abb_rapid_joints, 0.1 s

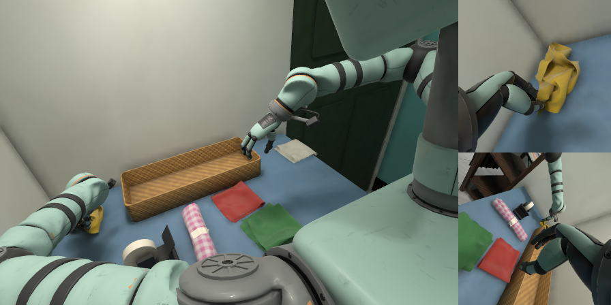R joints 103 60 -80 114 -94 49 152, 469 -15 993, 21 4 -98, 4 100 5, 41, tips 13 13 104, 18 66 105, 3 65 105. L joints 66 73 -69 78 68 -77 116, 613 495 830, 10 1 -100, -53 -84 -6, 0, tips 13 -30 104, 18 -41 105, 4 -37 105. Torso joints 196. Base. Camera -9 262 1370, 77 -31 -56, -42 -90 -8
T_ROB_R: MoveAbsJ [103.3,59.5,-80.5,113.9,-93.8,48.6,152.3], vmax, fine, tool0;
T_ROB_R: g_MoveTo 40.6;
T_ROB_R: Set_thumb [12.8,12.6,104.4];
T_ROB_R: Set_index [17.6,66.1,105.3];
T_ROB_R: Set_middle [3.5,65.5,105.1];
T_ROB_L: MoveAbsJ [66.2,72.9,-68.5,77.6,68.3,-76.8,116.0], vmax, fine, tool0;
T_ROB_L: g_MoveTo 0.0;
T_ROB_L: Set_thumb [13.4,-30.0,104.4];
T_ROB_L: Set_index [18.4,-41.1,104.9];
T_ROB_L: Set_middle [3.6,-37.5,105.3];
Set_torso [196.3];
Set_base [0.0,0.0,0.0];

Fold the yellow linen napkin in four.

T_ROB_R: g_MoveTo 40.7;
T_ROB_R: Set_thumb [13.0,12.7,104.5];
T_ROB_R: Set_index [17.6,66.2,105.3];
T_ROB_R: Set_middle [3.5,65.6,105.1];
T_ROB_L: MoveAbsJ [67.0,73.9,-68.0,78.2,69.7,-76.8,113.4], vmax, fine, tool0;
T_ROB_L: Set_thumb [15.6,-54.6,93.4];
T_ROB_L: Set_index [15.8,-27.0,97.7];
T_ROB_L: Set_middle [4.4,-30.0,100.4];
Set_base [0.0,0.1,0.0];
